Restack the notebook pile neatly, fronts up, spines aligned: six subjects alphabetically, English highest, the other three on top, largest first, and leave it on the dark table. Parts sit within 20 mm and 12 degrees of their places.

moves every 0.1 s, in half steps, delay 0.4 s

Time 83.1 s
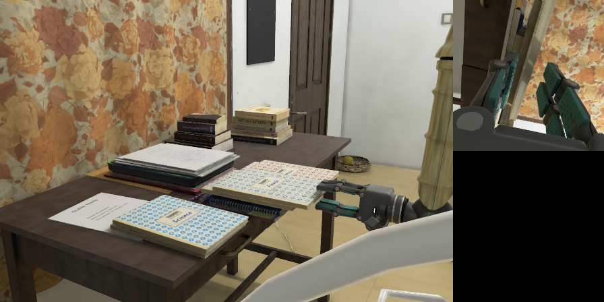C515 R562591486413499549501400499037e632474471

R410516453487500477500
R407516451486498475500
R407514449486498475500
R407516449486498475500
R405516450486498475500
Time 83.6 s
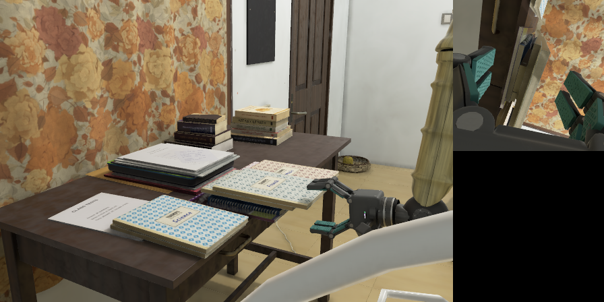C515 R547594476414516549486401508092e632473473

R405516452487498477500
R408516453487498477500
R415518457487498479500
R422518466488498483500
R441524485493498490500
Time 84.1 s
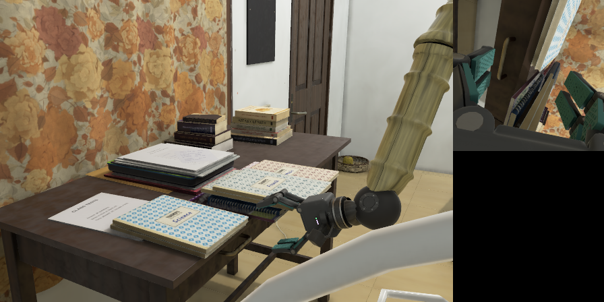C515 R521599462421541546465409520092e627481477

R461526502496498495500
R481518506
hold
hold
hold
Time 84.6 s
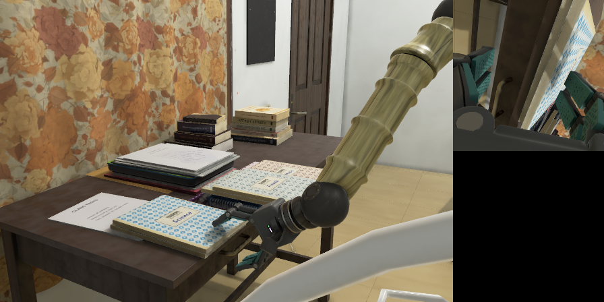C515 R503605455427555542452416527092e622495479

hold
R501508502
R500516500
R500516500
R503512497
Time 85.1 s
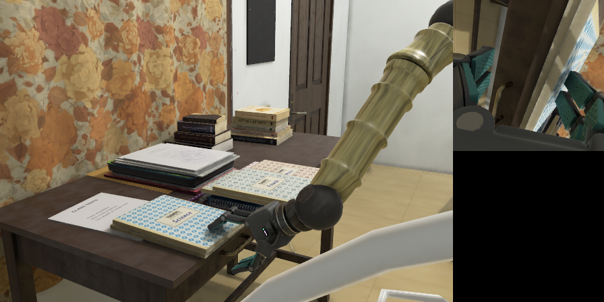C515 R502606456427555541452416527092e622496479

R514510491
R527508485
R536508480
R534508481
R530506482
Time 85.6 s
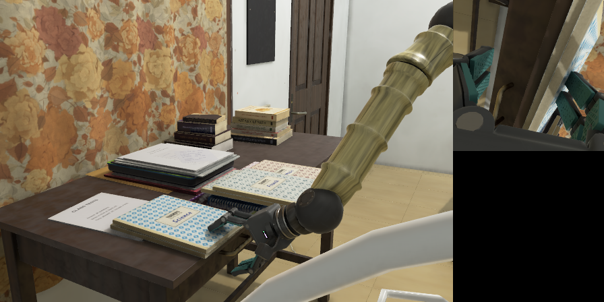C515 R503607455426554541453416526093e621496478

R528506483
R517506488
hold
R502506499
hold
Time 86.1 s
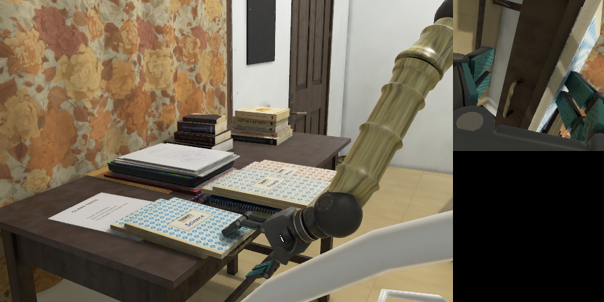C515 R511607451427554541453416527093e623492476

R500498500501500502500
R498492501505500509500
R498484501509500516500
R498474501513500523500
R497468503517500528500
R495474504518500532500
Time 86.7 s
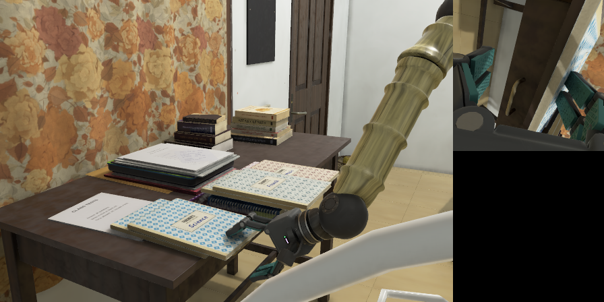C515 R511606451426552542455415526092e623491475

R495482504518502532460
R496490501518502532460
R496496501518500532460
R496500501515500527461
R498500501510500520500
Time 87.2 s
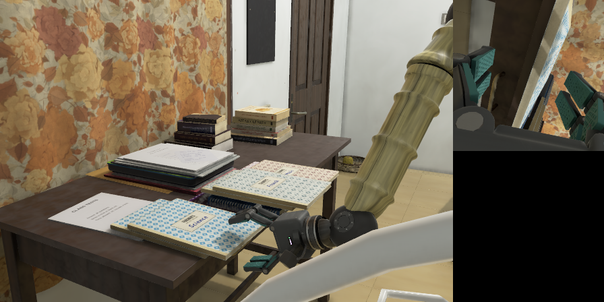C515 R510600451416527547477404513092e625494464

hold
hold
hold
R500502500500500500460
R500500500
